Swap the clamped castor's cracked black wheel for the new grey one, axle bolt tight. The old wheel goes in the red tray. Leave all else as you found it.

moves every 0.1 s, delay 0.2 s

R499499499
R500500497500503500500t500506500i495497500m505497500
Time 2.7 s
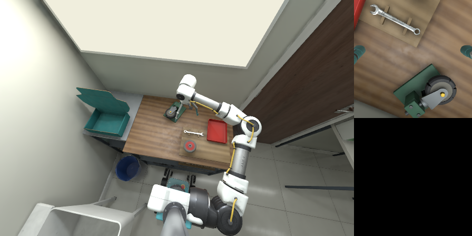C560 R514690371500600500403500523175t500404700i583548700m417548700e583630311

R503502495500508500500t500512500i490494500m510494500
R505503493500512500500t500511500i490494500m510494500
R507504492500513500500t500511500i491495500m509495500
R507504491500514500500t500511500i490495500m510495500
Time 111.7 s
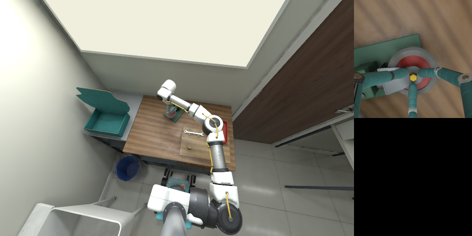C560 R486716390500600499409499459021t500483699i514508699m485508699e548646321

R499499499500429500500e498504499
R499499499500437500500
R499499499500446500500
R499499499500459500500
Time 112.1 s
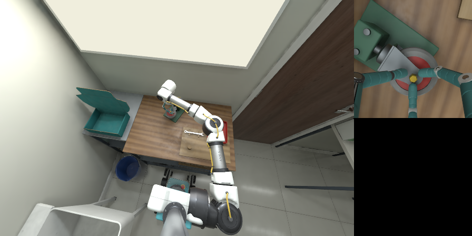C560 R486716390500600500469500405021t500483699i514508699m485508699e548647321

R499499499500471500500e498499499
R499499499501483500500
hold
hold
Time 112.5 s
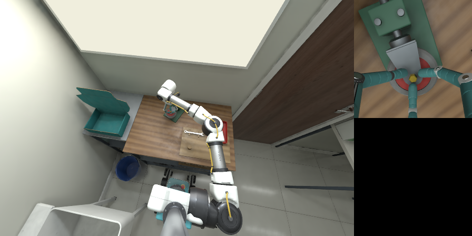C560 R486716390500600499514499401021t500483699i514508699m485508699e548647321

hold
hold
Rt500504500i497498500m504498500
hold
Rt500505500i497498500m504498500
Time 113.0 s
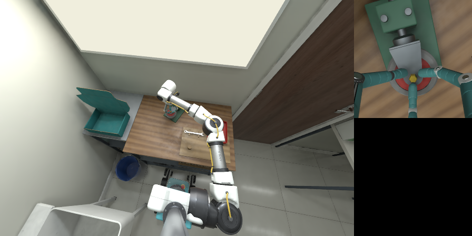C560 R486716390500600500519500402019t500484699i514508699m486508699e548647321

Rt500504500i496498500m504498500
Rt500504500m500501500
Rt500499500i496498500
Rt500503498i496498498m505497498
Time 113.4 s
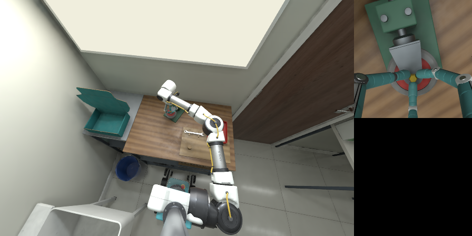C560 R486716390500600500519500402011t500489700i510506699m489506700e548647321

Rt500508497i492495496m511493496
R499499499500507500500t500507498m509494497
R499499499500519500500t500507498i491495497m509494497
R499499499500536500500
R499499499500552500500e496500501
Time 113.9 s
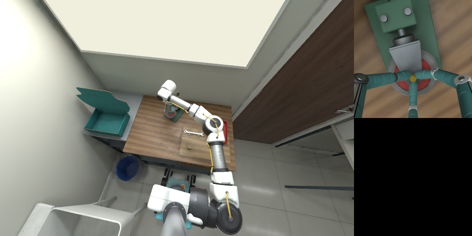C560 R486716390500600500514500401009t500490699i509505699m490506699e548647321

R499499499500563500500
R499499499500569500500e496498501
R499499499500571500500
R499499499500572500500t500508498i489495496m510493496e497497500
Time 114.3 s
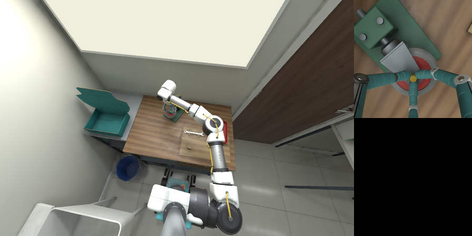C560 R486716390500600500447500415009t500490699i510505699m491506699e548647321

R499499499500572500500t500509497i487494495m511492495
R499499499499572500500t500510496i486493494m512492494e495496500
R499499499499572500500
R499499499500572500500i486494494
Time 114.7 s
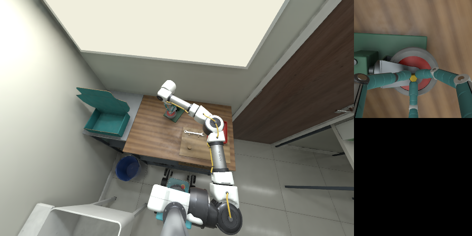C560 R486716390500600500404500472009t500490699i510505699m491506699e548646321

R499499499500573500500t500508498i488495496m510492496e498498500
R499498499500573500500t500510497i487495495m512491495
R499498500500572500500e497494499
R499499500500572500500i486494494
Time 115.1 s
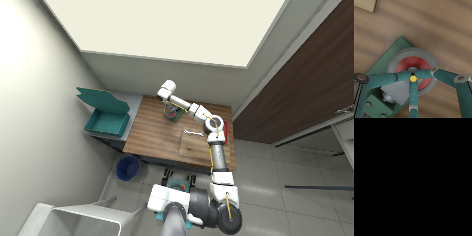C560 R486716390500600500421500562008t500490699i510505699m491506699e548645321

R499499499500572500500m512492495
R499499499500572500500
R500499499500572500500e497496500
R500498500500572499500t501508497i488496496m510493496
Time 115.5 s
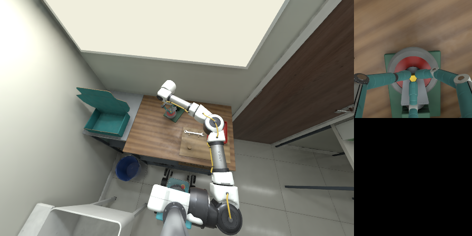C560 R486716390500600500483500599008t500490699i509505699m491506699e548643321

R500498500500572499500t501507498i490497497m507494497
R500499499500572500500t501508497i488496496m509494496e496493500
R500499499500572500500t501510497m511493496
R500499499500573500500t501511496i486495495m512492495
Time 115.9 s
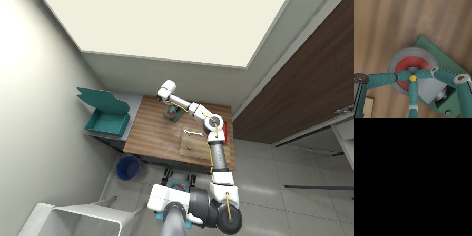C560 R486717390500600500562500579009t500489699i509505699m491506699e547642321

R500499499500568500500t501511496
R500499499500559500500t501510496e497495499
R500498499500547500500t501507498i491498497m508494497
R500498499500535499500t501507498
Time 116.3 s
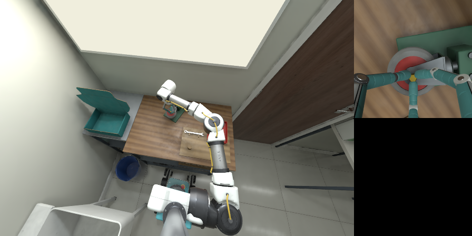C560 R486716390500600500600500509008t500490699i509505699m491506699e547639320

R500499499500523499500t500504499i496499499m504497499
Rt500501500i500499500m501500500
R500499498500505500500t500499500i501500500m499500500
Rt500499500i501501500m499501500
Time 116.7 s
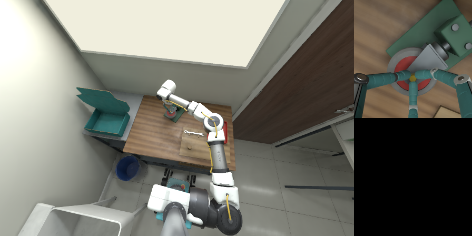C560 R486716390500600500595500469010t500489699i510505699m490506699e546638320

Rt500498499i501501499m498501499
R499499499t500498499i502502499m498502499
Rt500497500i503501500m498501500
Rt500498500i502501500
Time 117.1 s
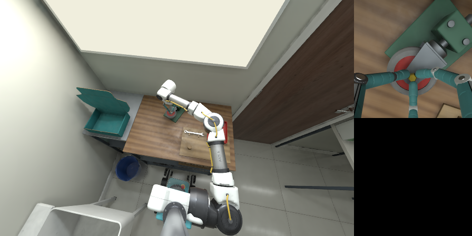C560 R486716390500600499595500468014t500486699i511506699m489507699e546638320

R499499499501493500500i502501501m498500501
R499499499501482500500t500499500
R499499499500466500500
R499499498500450500500i500501500e500507501
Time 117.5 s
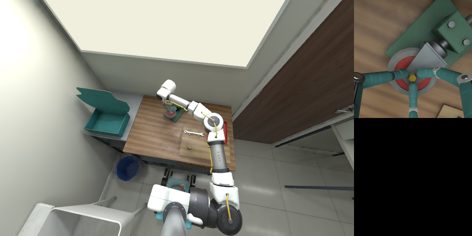C560 R486716390500600500596500472019t500484699i514507699m486508699e547638320

R499499499500439500500i500501500
R500499499500434500500e499506501
R500499499500432500500
R499499499500432500500m500501500
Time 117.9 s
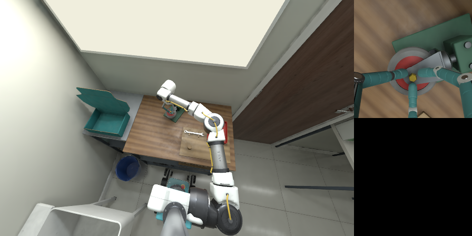C560 R486716390500600500596500528020t500483699i514508699m486508700e547640320

R499499499500431500500e498507501
R499500498500431500500
R499499499500431500500
R499499499500431500500e499506500
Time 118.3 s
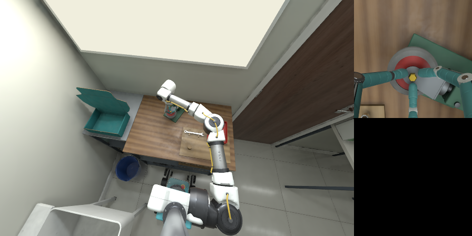C560 R486716390500600500538500593020t500483699i514508699m486508700e547642320

R500499499500431500500
R500499499500431500500m499500500
R499499499500432500500e498505500
R499500499500432500500
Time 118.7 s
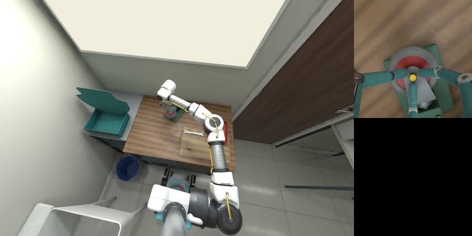C560 R486716390500600500469500595020t500483699i514508699m486508699e548644321

R499499499500431500500
R499499499500431500500e497504500
R499499499500431500500
R499499499500431500500
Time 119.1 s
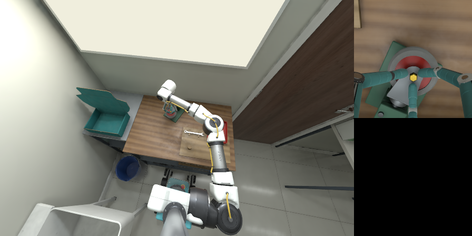C560 R486716390500600500410500544021t500483699i514508699m485508699e548645321

R499499498500436500500e498502500
R499500499501444500500
R499499499501455500500
R499499499500467500500
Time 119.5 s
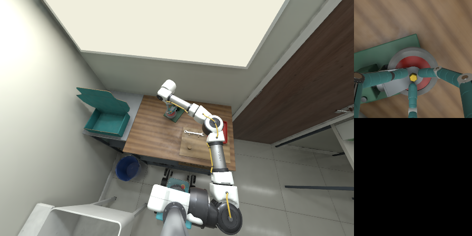C560 R486716390500600499405500469021t500483699i514508699m485508699e548646321

R499499499500478500500
hold
hold
hold
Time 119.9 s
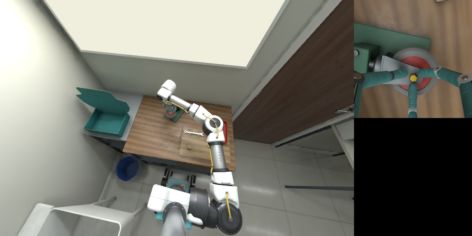C560 R486716389500600500423500436021t500483699i514508699m485508699e548646321

hold
Rt500501500i498498500m502499500
Rt500504500i496497500m504498500
Rm504498500
Rt500504500i496498500m504498500
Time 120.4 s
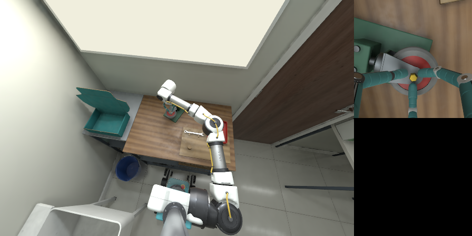C560 R486716390500600500425500434016t500485699i512507699m487507699e548646321

Rt500504501i495498500m504498500
Ri499500500m501500500
Rt500502499i495498498m504498498
Rt500505497i490494496m510494496
Rt500509496i485491494m514491494
Rt500509496m514492494
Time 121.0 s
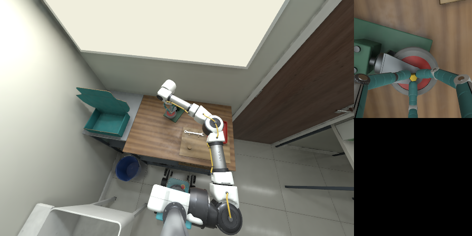C560 R486716390500600500425500434009t500489699i510505700m491505699e548646321

R500499499500502500500
R500499499500512500500
R500499499500525500500e498498500
R499499499500542499500
R499499499500556499500
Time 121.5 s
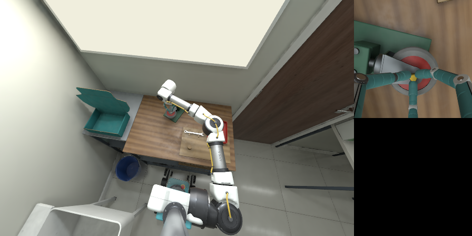C560 R486716389499600500417499444008t500490698i510505699m491505699e548646321

R499499499500564499500e497497499
R500499499500568500500
R500499499500569500500i485494494m512491495
R499499499500569500500e499498499
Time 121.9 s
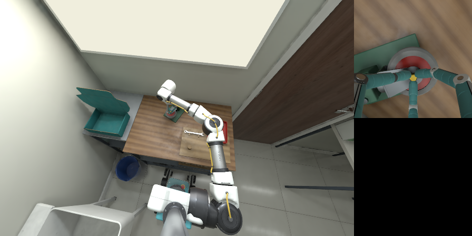C560 R486716390500600500400500509008t500490698i510504699m491506699e548645321

R499499499500569500500
R499499499500569500500e498495499
R500499499500569500500
R500499499500569500500
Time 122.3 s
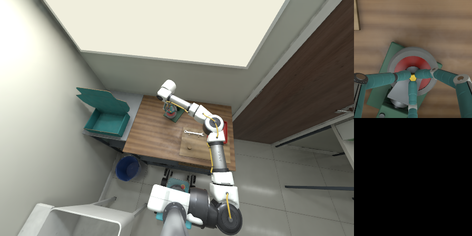C560 R486716390500600500437500578008t500489698i509505699m491505699e548644321

R500499499500569499500e497498499
R499499499500569499500
R499499499500569499500e496494498
R499499499500569500500
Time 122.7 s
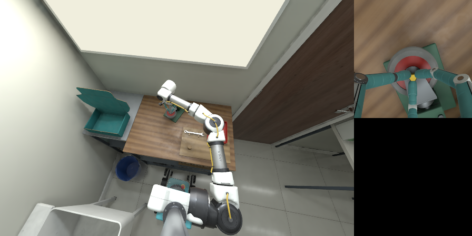C560 R486716390500600500513500599008t500489698i509504699m491505699e548643321

R500499499500568500500
R499499499500568500500e497496499
R499499499500569500500
R499499499500568500500
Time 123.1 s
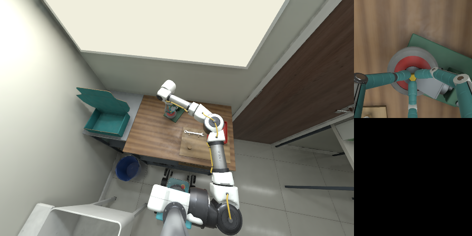C560 R486716390500600500585500552008t500489698i509504699m491504699e547641320

R499499499500561500500e496494499
R499499499500551500500
R499499499500539500500
R499499499500528500500t500507498i489496496m510494496
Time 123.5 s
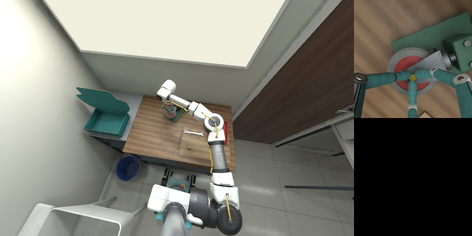C560 R486716390500600500600500492008t500489698i509505699m490505699e547639320

R499499499500516500500t500502499i496498499m503498499
Rt500499500i501500500m499500500
Rt500499500i501501500m499500500
Rt500498500i502501500m499501500
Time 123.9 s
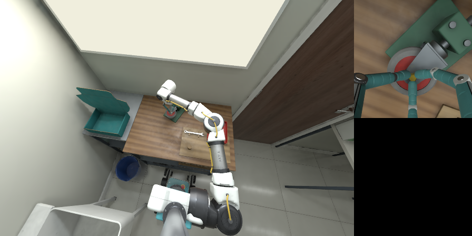C560 R486716390500600500595500468011t500488698i510505699m489505699e547638320

Rt500498500i502501500m498501500
Rt500498500i502501500m498501500
Rt500499500m498501500
R499499499500498499500t500501500
R500499499500488499500t500501500
R499499499500474500500
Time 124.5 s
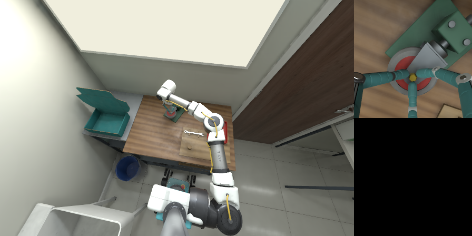C560 R486716390500600500595500468016t500486699i512506699m487507699e546638320

R499499499500455500500t500499500i502501500m499501500
R499499498500441500500t500498501e501506500
R499499498501433500500t500498501i501501500
R499499499500430500500i501501500
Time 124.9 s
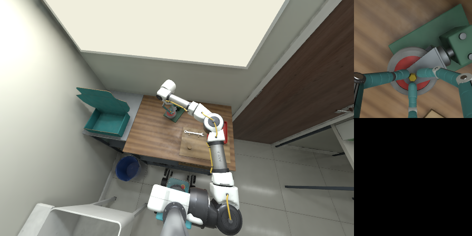C560 R486716389500600500598500521019t500485699i514507699m486508699e547640320

R500499499500428500500t500499500e500508501
R499499499500428500500
R499499499500428500500e499505500
R499499499500428500500
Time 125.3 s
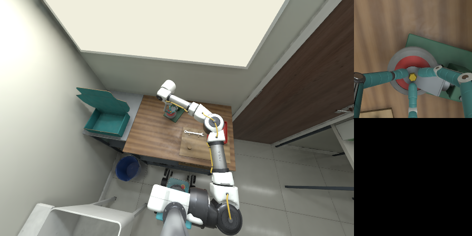C560 R486716389500600500559500581020t500484699i515508699m486508699e548642320

R499499499500428500500
R499500498500428500500e499506501
R500499499500428500500
R500499499500428500500
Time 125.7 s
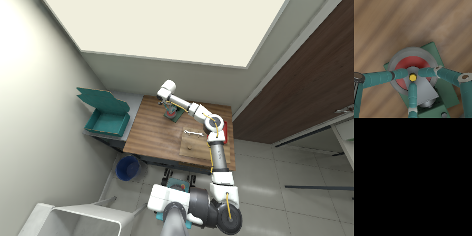C560 R486716390500600500469500595020t500483699i515508699m486508699e548644321

R499499499500427500500e498505500
R499499499500427500500
R499499499500428500500
R499499498500428500500e498503500
